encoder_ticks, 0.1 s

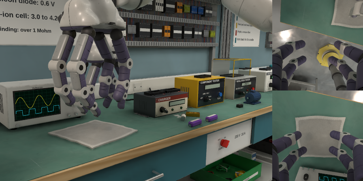R joints -50 148 42 100 -58 66 170, 701 -322 902, -1 -2 -100, 56 83 -2, 91, tips 29 -64 235, 29 53 235, -29 53 235, -29 -51 235. L joints 98 5 -80 80 -84 102 -45, 671 -72 986, 0 0 -100, -52 -86 0, 92, tips 29 65 235, 29 -52 235, -29 -52 235, -29 52 235. Torso joints 535. Camera 535 566 1103, 5 -98 -16, -100 -6 1
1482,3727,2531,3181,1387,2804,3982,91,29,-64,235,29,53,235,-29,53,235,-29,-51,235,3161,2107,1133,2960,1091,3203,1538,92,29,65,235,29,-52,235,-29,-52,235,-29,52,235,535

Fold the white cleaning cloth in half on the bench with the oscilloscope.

1467,3715,2553,3185,1367,2801,4002,70,29,-52,235,29,41,235,-29,41,235,-29,-39,235,3160,2108,1133,2963,1090,3201,1539,71,29,53,235,29,-40,235,-29,-40,235,-29,40,235,536
